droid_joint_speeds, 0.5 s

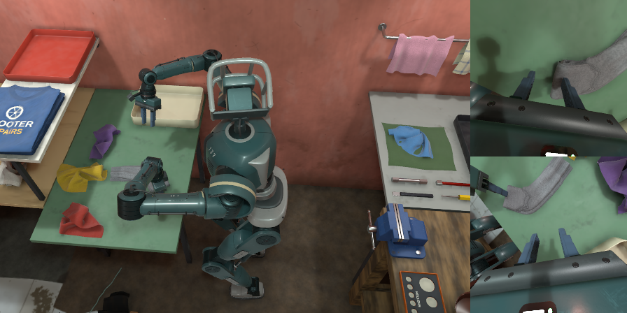R joints 83 66 -77 104 106 -79 -24, 455 -254 971, 7 41 -91, 88 -46 -14, 40. L joints 102 15 -120 110 87 -55 124, 376 9 837, 7 -10 -99, 49 -87 12, 52. Torso joints 361. Base. Camera -42 918 2274, 6 -61 -79, -100 -8 -1

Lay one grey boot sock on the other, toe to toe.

[0.00, 0.00, 0.00, 0.00, 0.00, 0.00, 0.00, 0.63, -0.10, -0.17, 0.05, -0.23, 0.05, -0.03, -0.02, 0.55, 0.000, 0.000, 0.000, 0.000]
